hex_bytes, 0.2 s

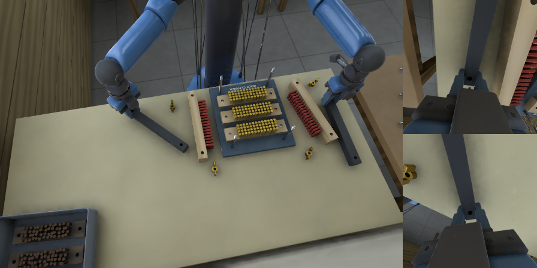R -260 754 407, 0 100 0, -59 0 -81, 27. L 460 757 449, 0 100 0, -99 0 -16, 27. Base. Camera 789, -1 92 39, 100 1 0

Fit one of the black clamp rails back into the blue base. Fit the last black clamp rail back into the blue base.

80F7F565F7FD7F480DFFF7FC807689800800800FEA800800800
